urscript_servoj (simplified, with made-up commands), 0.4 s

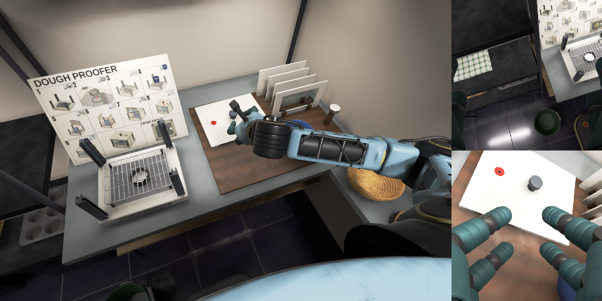R joints 33 58 -57 130 9 -76 131, 510 -222 187, 77 -10 -62, 23 -88 42, 24, tips 18 -20 131, 19 21 131, -19 20 131, -19 -21 131. L joints 39 104 26 90 -68 106 -98, 330 464 658, 72 -12 -68, -29 -95 -13, 112, tips 19 66 131, 19 -66 131, -19 -66 131, -19 66 131. Torso joints 866. Base. Head -20 54. Camera 121 -24 656, 55 -20 -81, -34 -94 0
right: servoj([0.5735, 1.0188, -0.9874, 2.2609, 0.1584, -1.3196, 2.2938])
right: rq_move(199)
right: set_thumb([0.018, -0.020, 0.131])
right: set_index([0.019, 0.021, 0.131])
right: set_middle([-0.019, 0.020, 0.131])
right: set_ring([-0.019, -0.021, 0.131])
left: servoj([0.6731, 1.8216, 0.4568, 1.5794, -1.1839, 1.8527, -1.7104])
left: rq_move(0)
left: set_thumb([0.019, 0.066, 0.131])
left: set_index([0.019, -0.066, 0.131])
left: set_middle([-0.019, -0.066, 0.131])
left: set_ring([-0.019, 0.066, 0.131])
set_torso([0.866])
set_base([0.000, 0.000, 0.0000])
set_head([-0.3497, 0.9481])

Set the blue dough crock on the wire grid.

right: servoj([0.3980, 1.2949, -0.8719, 2.2747, 0.1780, -1.0802, 2.6008])
right: set_thumb([0.018, -0.021, 0.131])
left: servoj([0.6715, 1.8212, 0.4554, 1.5805, -1.1854, 1.8508, -1.7105])
